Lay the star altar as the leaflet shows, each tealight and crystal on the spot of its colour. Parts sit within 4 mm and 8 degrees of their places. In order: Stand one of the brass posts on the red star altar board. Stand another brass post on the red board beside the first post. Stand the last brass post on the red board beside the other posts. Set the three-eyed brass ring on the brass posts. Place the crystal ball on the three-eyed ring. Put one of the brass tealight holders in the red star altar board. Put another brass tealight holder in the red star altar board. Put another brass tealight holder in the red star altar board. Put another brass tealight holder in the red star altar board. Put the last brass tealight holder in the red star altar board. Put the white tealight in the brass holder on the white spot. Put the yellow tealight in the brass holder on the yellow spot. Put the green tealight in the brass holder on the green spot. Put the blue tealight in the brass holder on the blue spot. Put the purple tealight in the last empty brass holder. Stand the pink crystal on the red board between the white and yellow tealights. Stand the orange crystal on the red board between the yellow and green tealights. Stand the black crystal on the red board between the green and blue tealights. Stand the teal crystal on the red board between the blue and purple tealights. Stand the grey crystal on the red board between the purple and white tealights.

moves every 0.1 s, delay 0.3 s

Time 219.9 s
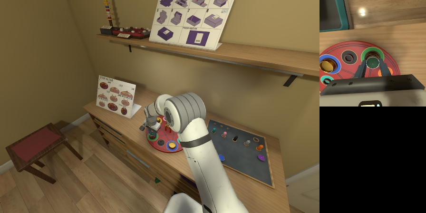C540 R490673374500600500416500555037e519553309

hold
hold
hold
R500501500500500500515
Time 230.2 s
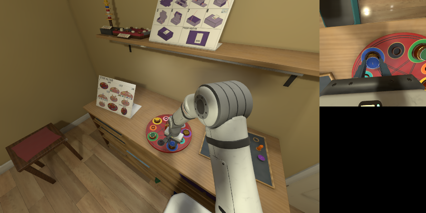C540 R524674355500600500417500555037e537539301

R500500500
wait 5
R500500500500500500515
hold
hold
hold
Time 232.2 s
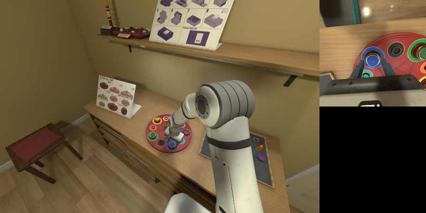C540 R525672355500600500416500555051e538538300

R556488492500505500500
R558490491500506500500
R558492491500507499500
R558494491500508499500
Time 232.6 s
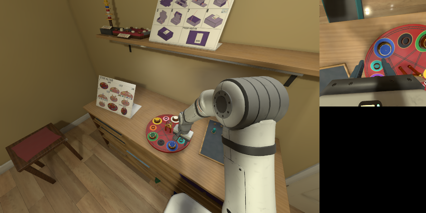C540 R540665352500600500418499557051e546533294

R559495491500509499500
R559496491500510500500
R559497491499511500500
R559498492499512499500
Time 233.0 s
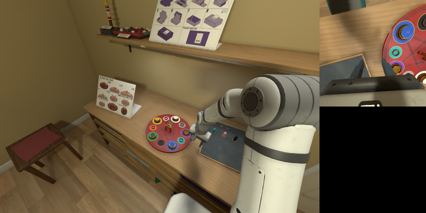C540 R563661349499600501424499564051e557530290

R559499492500512499500
R559500491500512499500
R559500491500511499500
R558502491500511499500
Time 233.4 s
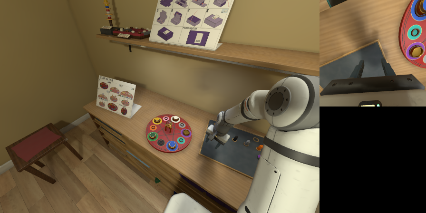C540 R587660345499600500434499575051e568530288

R558503491500511499500
R558503491500511500500
R559503491499510500500
R559504491500509499500
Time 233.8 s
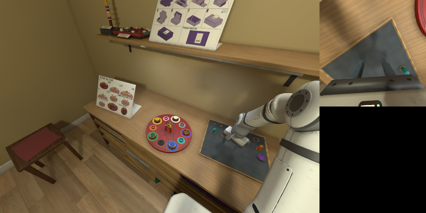C540 R610660342500600500447499585051e580532287

R558506491500507499500
R557508491500506499500
R556510492500505499500
R550511493500504499500
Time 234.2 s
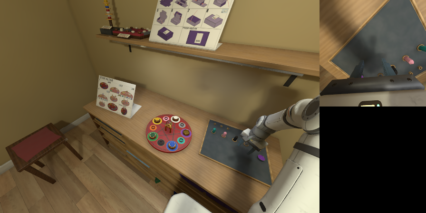C540 R633662338499600500459500591051e592537286

R542513494
R530515495500501500500
R520517497
R509514499
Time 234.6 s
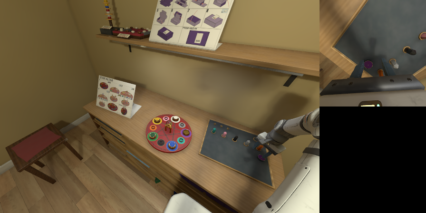C540 R655666335500600500466500594051e604545287

R503510500
R500505500
hold
hold
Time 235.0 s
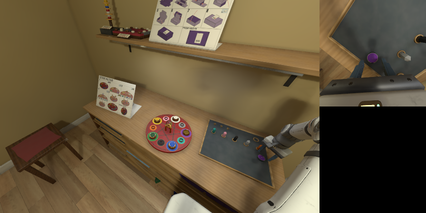C540 R665672333499600500467500594051e611551288

hold
hold
hold
hold
hold
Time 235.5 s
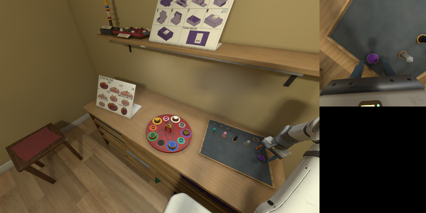C540 R665674333500600500467500594051e612552288

hold
R499503500
R499507500
R499512500
R500515499
R500513499
R500509500
hold
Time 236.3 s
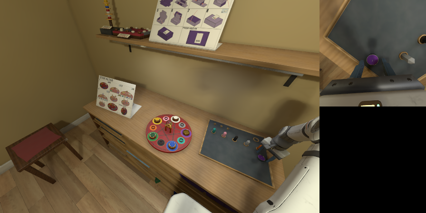C540 R664676333500600500467500594051e612553289

hold
hold
hold
hold
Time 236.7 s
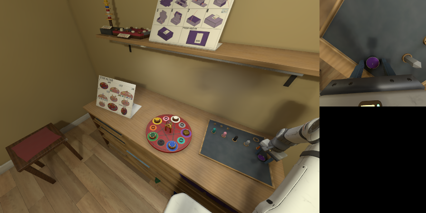C540 R664680333500600500467500594051e614555290

R500500499500500500482
hold
hold
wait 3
R500497500
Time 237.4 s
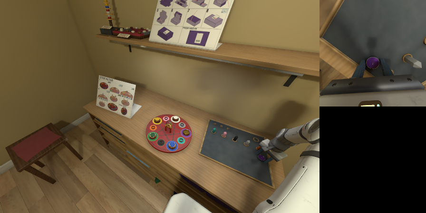C540 R664680333500600500467500594039e614555290

R500493500
R497487502
R491481504
R481476508500499500500
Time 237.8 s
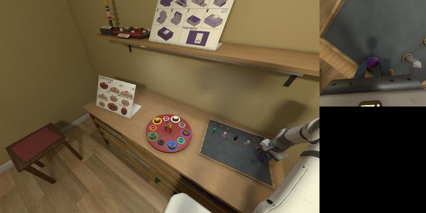C540 R664680333500600500467500594037e614555290

R469475513500498500500
R458477518500497500500
R450481521499495500500
R447485522500493500500
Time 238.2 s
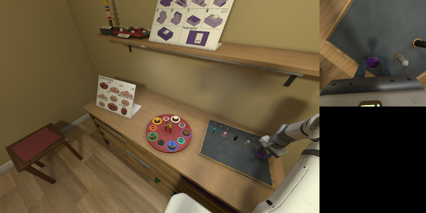C540 R659672335500600500466500594036e609551289

R446488523500491501500
R445491523500490501500
R445493524500488501500
R444495523500487500500
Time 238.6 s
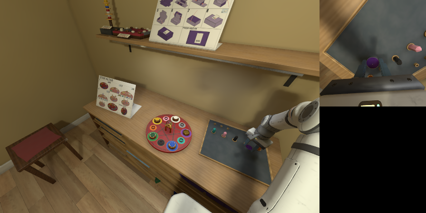C540 R640665344501600500459500591036e597543290

R445496524500487500500
R445498524500487501500
R445500524500486501500
R445501524500486501500
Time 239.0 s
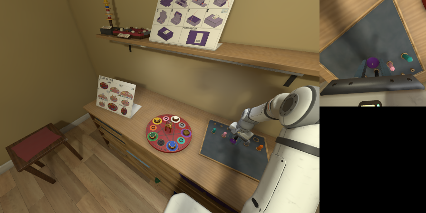C540 R618662353501600500445501583036e586539294

R444502523501487500500
R444502524501488501500
R445503523500489501500
R446504524500490501500
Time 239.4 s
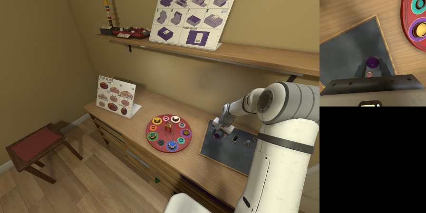C540 R596662363500600499430500571036e575538298

R446506523500491500500
R448508522500493500500
R453509520501495500500
R462511516
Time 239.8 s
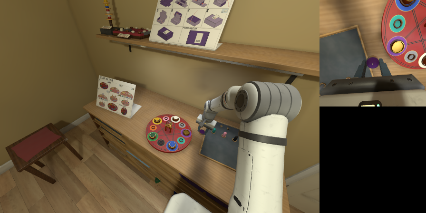C540 R574663372500600500420500560036e564541304

R472512512500499501500
R483513508
R492512504
R499508501
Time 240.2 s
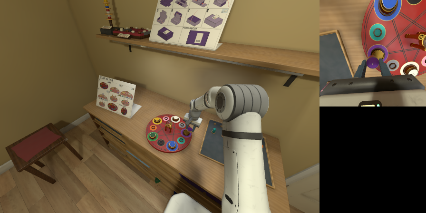C540 R556667380500600500416500555036e555545310

R501503500501500500500
R501501499
R500500499
hold
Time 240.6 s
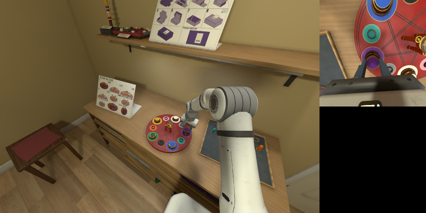C540 R553672381500600500416500555036e553549313

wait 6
R500500500
R500501500
R500503500
R500505500
R500506500
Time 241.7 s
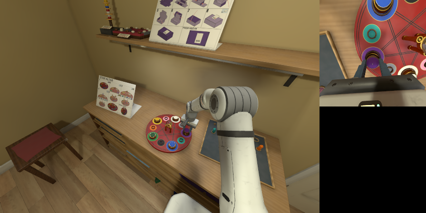C540 R553672381500600500416500555036e553549313

R500506500
R500506500
R500506500
hold
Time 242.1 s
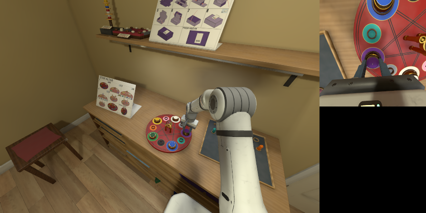C540 R553674381500600500416500555036e553550314

R500501500
R500500500
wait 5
R500500500500500500513
hold
hold
hold
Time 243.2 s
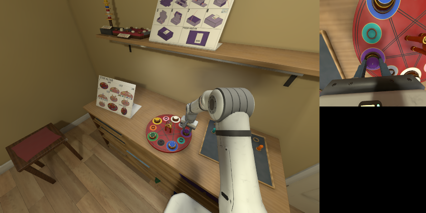C540 R553676381500600500416500555036e553551315

hold
hold
R500498500
R500494500
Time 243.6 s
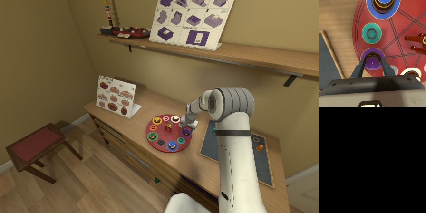C540 R553676381500600500416500555049e553551315

R501487500
R505479499
R514474498
R527472497500499500500
R540474497
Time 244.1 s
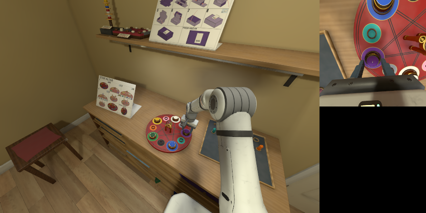C540 R554672381500600500416500555049e553550313

R551479496500498500500
R556485496
R559490496500498499500
R559494496499498499500
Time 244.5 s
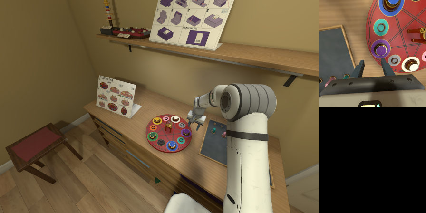C540 R566662380499600500416499554049e558544308

R559498495499498499500
R559501496500498500500
R559503495500498500500
R556505495500498499500
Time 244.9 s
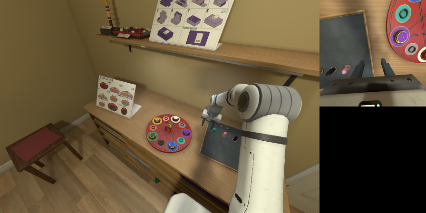C540 R589658379500600500414500551049e569543306

R551506496500498499500
R542508497
R531511498
R519513499500499499500
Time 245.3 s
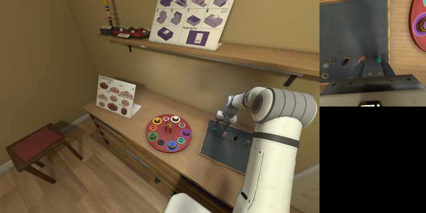C540 R612660377500600500413500549049e580547306

R508511499
R502508499
hold
R500502500
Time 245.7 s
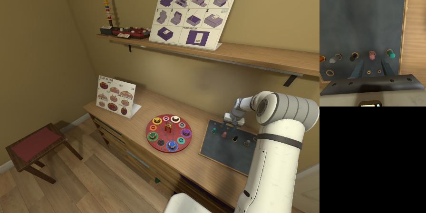C540 R623664376500600500412500548049e587552307

hold
hold
hold
hold
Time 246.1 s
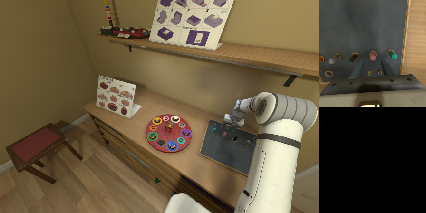C540 R623666376500600500412500548049e588553308

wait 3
R500502500500500500486
R500506500
R500514500
R500519500
R499521500
R500518500
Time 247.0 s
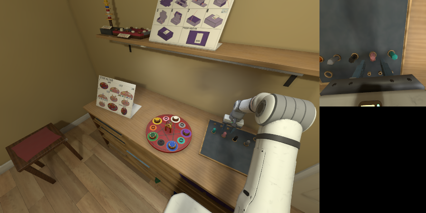C540 R623667376500600500412500548039e588554308

R500513500
R500509500
hold
hold
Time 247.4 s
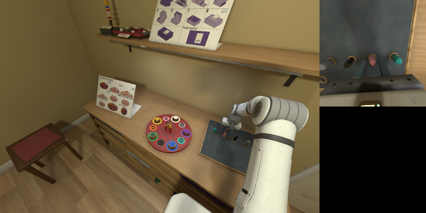C540 R623675376500600500412500548035e590558311

hold
R500500499500500500464
hold
hold
R500499500
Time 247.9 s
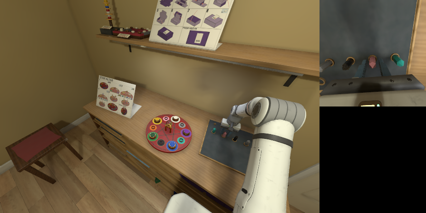C540 R623677376500600500412500548035e590559312

hold
hold
R500499500
R500496500
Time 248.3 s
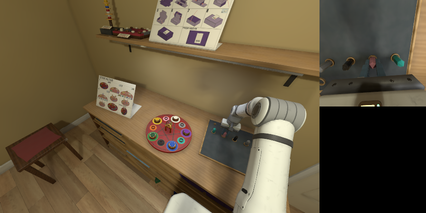C540 R623677376500600500412500548017e590559311

R500491500
R499483500
R497475501
R489468504
R480464508
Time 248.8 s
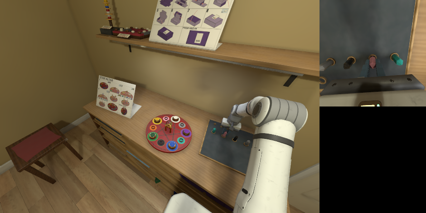C540 R623675376500600500412500548016e590558311

R467466512
R459470516
R452477519
R449484520
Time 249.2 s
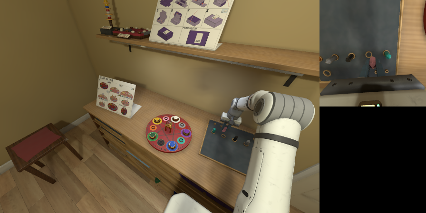C540 R618662378500600500412500548016e586552308

R447491521
R447495521
R447498522
R447499521500501501500
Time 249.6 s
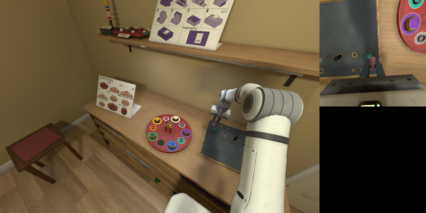C540 R599654386501600500412501548016e575548308

R447500521
R447500521
R447501522
R446502522
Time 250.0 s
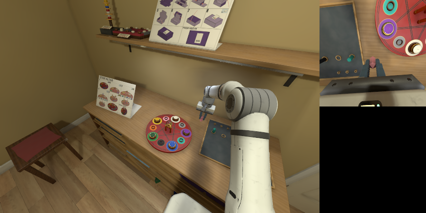C540 R578653394500600499412501548016e565550312

R447504521
R447505521
R448507521
R448509522
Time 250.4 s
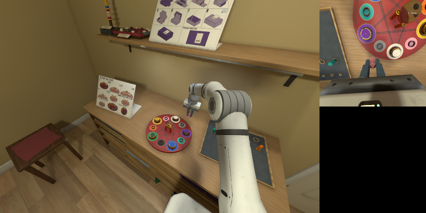C540 R556654403500600499413501549016e555555318

R449513521
R451515519
R457518517
R465520514
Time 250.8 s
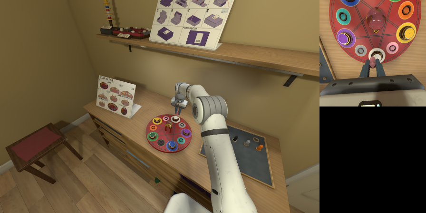C540 R535657412501600499413501549016e545565324

R476522510
R485521506
R494516503
R498510501
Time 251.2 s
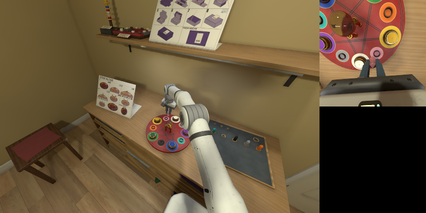C540 R519664418501600499413501548016e536579329

R500505500
R500502499500501500500
hold
R500499500
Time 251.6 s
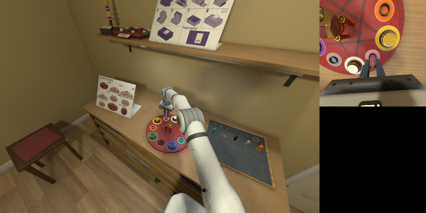C540 R517670419500600500413501549016e533586331

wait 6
R500500500
R500502500
R500504500
R500505500
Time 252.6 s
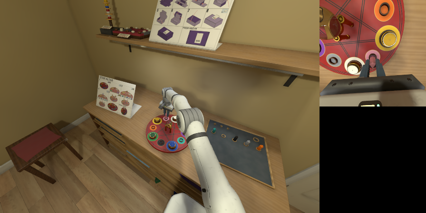C540 R517671419500600499413501549016e533586331

R500505500
R500505499
R500506499
R500506499
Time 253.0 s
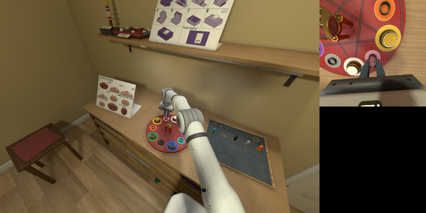C540 R517672419500600499413501549016e533587332

R500504500
hold
hold
R500500500500500500519
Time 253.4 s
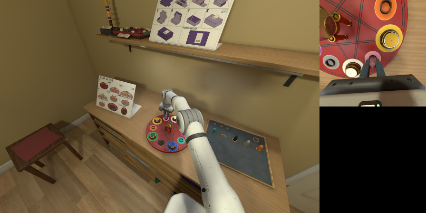C540 R517675419500600499413501549016e533588332

hold
hold
hold
hold
hold
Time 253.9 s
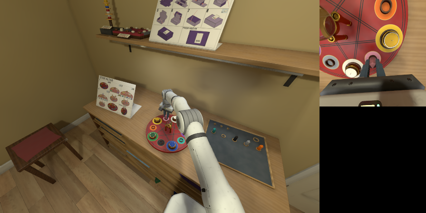C540 R517675419500600499413501549020e533588332

hold
R500496500
R500491500
R500482500
R502475498
